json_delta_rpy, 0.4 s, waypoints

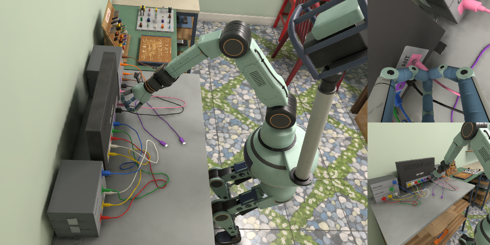R 606 -143 70, 67 -1 -74, -74 0 -67, 1, tips 0 -9 131, 8 2 134, -8 2 134. Base. Camera 481 931 1123, -9 -68 -73, -100 4 9

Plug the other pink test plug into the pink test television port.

{"arm": {"position": {"x": 6.8, "y": 0.9, "z": 6.3}, "rotation": {"roll": -0.1, "pitch": -3.1, "yaw": 0.0}, "grip": 0.00, "thumb": {"thumb_x": 0.0, "thumb_y": 4.1, "thumb_z": -1.9}, "index": {"index_x": -12.0, "index_y": -4.7, "index_z": -8.9}, "middle": {"middle_x": 13.0, "middle_y": -4.7, "middle_z": -9.0}}, "base": {"forward": -0.1, "left": 0.0, "turn_left": 0.0}}
